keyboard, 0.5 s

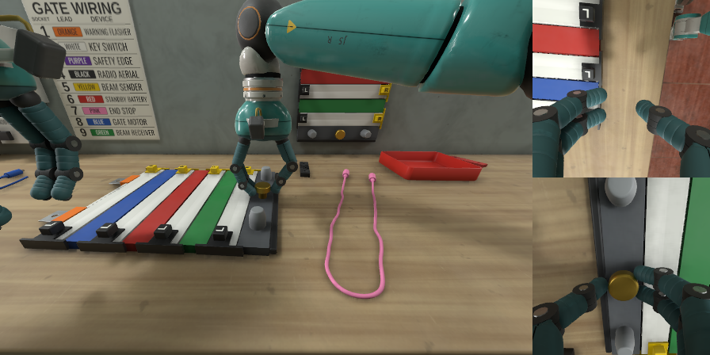R -5 157 316, 0 100 -1, -100 0 5, 26, tips 0 -22 145, 12 20 146, -12 22 147. L -233 92 159, 0 100 0, -2 0 -100, 29, tips 0 24 145, 12 -22 146, -12 -23 146. Base. Head 0 24. Camera 1055, 0 41 91, 100 0 0

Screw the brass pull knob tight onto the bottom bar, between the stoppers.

R> r15 s1 z7 thumb 0 -1 0 index 0 2 0 middle 0 1 0 L> d9 r5 w13 q5 z26 thumb 0 15 0 index 0 -16 0 middle 0 -15 0
